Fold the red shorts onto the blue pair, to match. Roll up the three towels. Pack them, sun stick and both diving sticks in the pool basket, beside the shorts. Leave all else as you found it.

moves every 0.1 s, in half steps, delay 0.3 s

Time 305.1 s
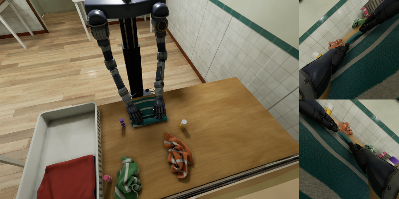C553 R470743385521591465546459421030t555604574i527643597m505654602r482645597l460623585e410687489 L512743397500591460499540591028t555396575i526360601m505347602r483355597l460377585e525687516

R496500517 L494500518i500501500e519496510
R497498513 L495500513i500501500e512498508
Li500496495e505498503
L499500504
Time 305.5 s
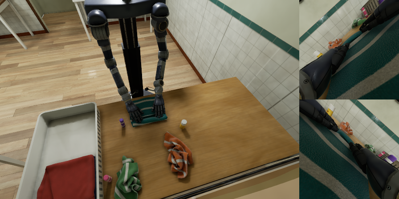C553 R469743389521591465546459421030t555604574i526644596m505654602r482645597l460623585e410687492 L511743400500592460499540591028t555396575i526361602m504347602r483355597l460377585e528686518

hold
hold
R500500502500500502500
R501496504505500505500i501499500 L500496502506500499500
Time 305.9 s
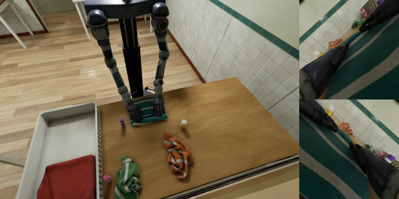C553 R469743389521591465546459421030t555604574i526644597m505654602r482645597l460623585e409686493 L511743401500592460498540592028t555396575i526360601m505347602r483355597l460377585e529686518

R499492504510500506500 L500492502512500499500
R498490502512500508500 L501490504514502499500
R498490502514500509500 L501488504516502499500
R497490503514500509500 L501490504516500499500e532494477
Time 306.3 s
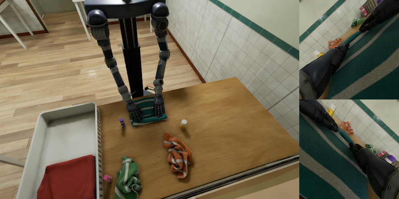C553 R469743390518593468547464420030t555604574i527643596m505654602r482645597l460623585e410687493 L511743401500593464499536593028t555396575i526360601m504346602r483355597l460377585e532685517

R497490503514500507500 L497490503515500501500e526494478
R497490503514500507500i500499502 L499488504515500501500e518496480
R497490503514500507500 L499490504514500499500
R498494502510500506500m499499500 L498494502510500500500
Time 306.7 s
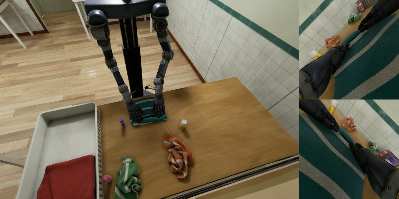C553 R468741390512597478549475417030t555604574i527644596m505654602r482645597l460623585e411687490 L511741402500597475499525597028t555396575i526360601m504346602r483355597l460377585e538684513

Lr500501501
Lm500501501
Ri500498502m499499501
Rm499499502
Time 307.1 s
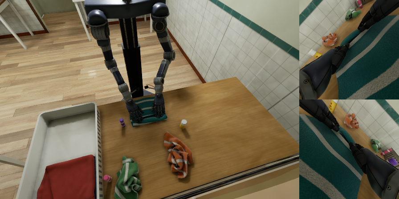C553 R468739391508598484550482415030t555604574i527644596m505654601r483645597l460623585e411687488 L511739403500598482499518598029t555396575i526360601m504346601r483355597l460377585e540683510

Ri500498502
Rr500500501 Lr499501501
Rm500498502 Lm501502501
R500502498 L500500500
R500502492r499500499 L503500493
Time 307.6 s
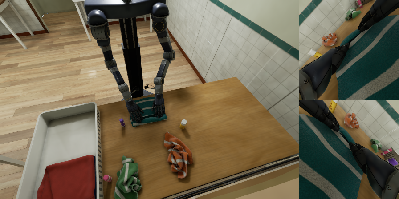C553 R468739391509598484550482415030t555604574i526644596m504654601r482645597l460623585e411687488 L511739403500598482499518598028t555396575i526360601m504346601r483355597l460377585e540683510

R501502487i501498502r499501498 L503500487i501497496
R503502485r499500499 L501500485i501496495m500501502
R505500485r500499501 L503500487i501496494r501500500
R503500485502502500500 L505500487i500496494
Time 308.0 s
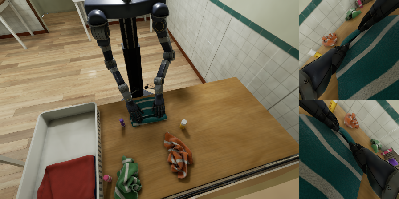C553 R468739390509598484550482415029t555604574i527643597m505653602r482645597l460623585e411688486 L511739401500598482499518598028t555396575i526360601m505347602r482356598l460377585e540684509

R503502485 L505500487i500500499m500500501
R503502485i500500501m499500501 L503500487
R503500485 L503500487i500501500
R503500485i499499501m499499501 L503498487i500496495m499501501
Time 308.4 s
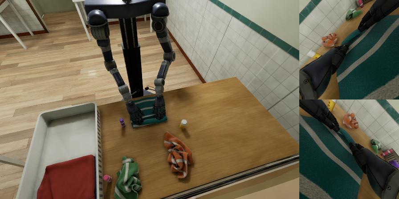C553 R469739386509598484549482415029t555604574i527643597m505653602r482645597l460623585e411688482 L512739398500598482499518598029t555396575i527358599m505347602r483355598l460377585e540683505

R504502489m499500499 L504500489502500500500i500495493m499501500
Ri499499501m499500499 Li500495492
Rm500499500 Li500496493
R498500500 L498498502i500499496
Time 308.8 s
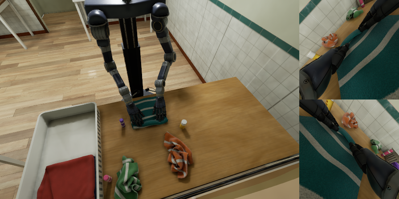C553 R470739383509598484549482415029t555604574i527643597m504653602r482645597l460623585e411688479 L513739395500598482499518598028t555396575i527359601m505347603r483355598l460377585e542683502

Rm500499502 Li500500499
L500494500496500501500i500500499
Rm500499502 L500486498488500501500i500499500m499500501
L500484492482500500500
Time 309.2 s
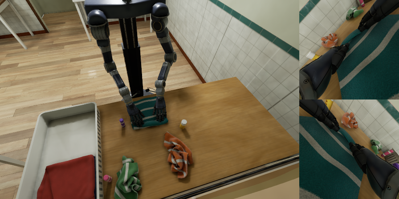C553 R470740383509598484549482415029t555604574i527643597m504653601r482645597l460623585e411688478 L513739395501599483500517599030t555396575i526357597m504347602r483355598l460377585e542683502

L502490483484500499500
Ri499499501 L505498476486500501500m501500500
L504502472486500501500
L506504472488500501500
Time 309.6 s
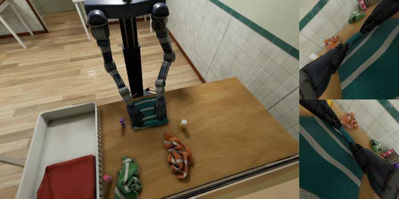C553 R470739383509598484549482415029t555604574i527643597m504653602r482645597l460623585e411688479 L514737392500596473500527596030t555396575i526356596m504347602r483355598l460377585e538684505

Rm501499501 L507502474490500500500
L507502474492500500500
Rm501499500 L505504474494500499500
L507504474
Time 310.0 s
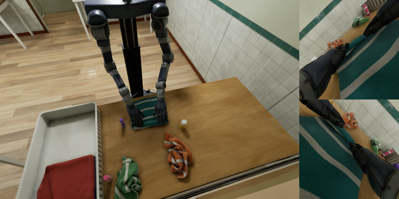C553 R470739382509598484549482415029t555604574i527643597m504653602r482645597l460623585e411688478 L515738386500594465499535594030t555396575i526356597m505347602r483355598l460377585e536685502

L507504474496500501500
L506502480496500501500
hold
hold
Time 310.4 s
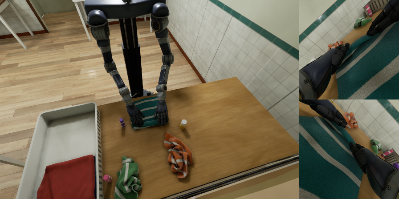C553 R470740382509598484549482415029t555604574i527643597m505653601r482645597l460623585e411688478 L516739379500592461500539592030t555396575i526356597m505347602r483355598l460377585e537684496

Rm500499502
L498500502
hold
Ri500499501
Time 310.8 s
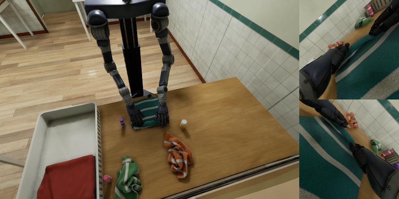C553 R470739383509598484549482415029t555604574i527643597m505653601r482645597l460623585e411688479 L517739378500592460500540592030t555396575i526356597m505347602r483355598l460377585e536684496

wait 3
Rm500500501
hold
hold
Rm499500499
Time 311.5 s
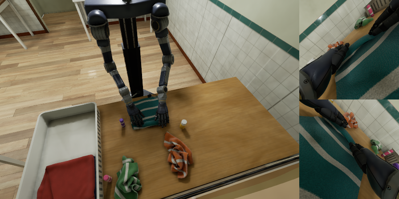C553 R470739383509598484549482415030t555604574i527643597m505654602r482645597l460623585e411688479 L517739378500592460500540592030t555396575i526356597m505347602r483355598l460377585e536684496

Rm499501498
Rm499500500
Rm500498502
hold
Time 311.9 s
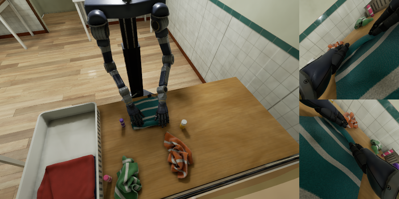C553 R470740383509598484549482415030t555604574i527644597m504654601r482645597l460623585e411688479 L517739378500592460500540592030t555396575i526356597m505347602r483355598l460377585e536684496

hold
hold
L503502493498500498500
L507506486498498498500
L505510487
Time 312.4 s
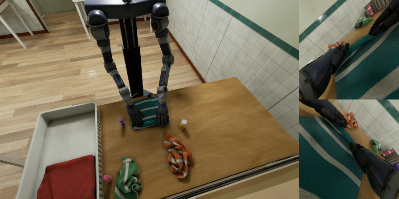C553 R470740382509598484549482415030t555604574i527643597m504653602r482645597l460623585e411688478 L517739378500592460500540592030t555396575i526356597m505347602r483355598l460377585e536684496

L502512491
Ri499499502m500499502 L501514496498500498500
L502516498
L500510500500500500500
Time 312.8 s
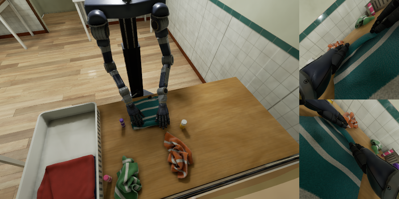C553 R470740382509598484549482415030t555604574i527643597m504653602r482645597l460623585e411688478 L518741375500591459499541591030t555396575i526356597m505347602r483355598l460377585e535684493

Ri500499500
Ri500501499m500498501
Ri500499501
hold
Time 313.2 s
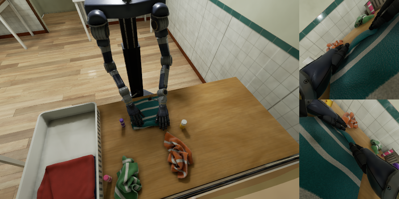C553 R470739383509598484549482415030t555604574i526644597m504653602r482645597l460623585e411688479 L518744374501591459499541591030t555396575i526356597m505347602r483355598l460377585e532684492

hold
R502490500495500497500i500498501
R503482495488500492500
R505488487486500491500m500500501
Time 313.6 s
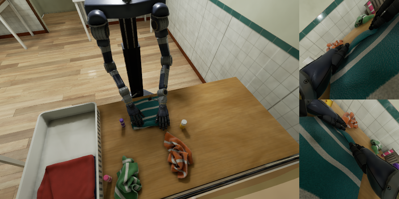C553 R470740382509598484549482415029t555604574i527644597m504653602r482645597l460623585e411688478 L518744374501591459499541591030t555396575i526356597m505347602r483355598l460377585e532684492

R507496478486500491500i500501499m500501499
R508500472486500493500m500501499
R508500470489500494500i500501499
R510502471490500494500
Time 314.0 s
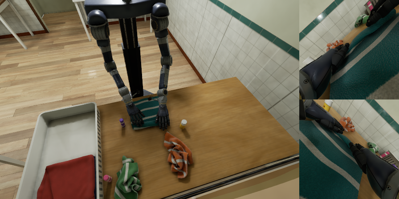C553 R472737379515596475548471417028t555604574i527642598m504652603r482645597l460623585e411688480 L518744374501591459499541591030t555396575i526356597m505347602r483355598l460377585e532684492

R508504472493500495500
R508506472495500497500
R508506472495500497500
R506510478
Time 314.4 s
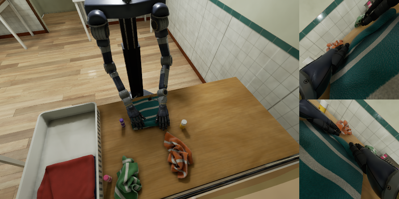C553 R474738372519593468547463420029t555604574i527643597m504653602r482645597l460623585e411688474 L518744374501591459499541591030t555396575i526356597m505347602r483355598l460377585e532684492

R504514483498500498500
R503520487
R502524491
R501516496
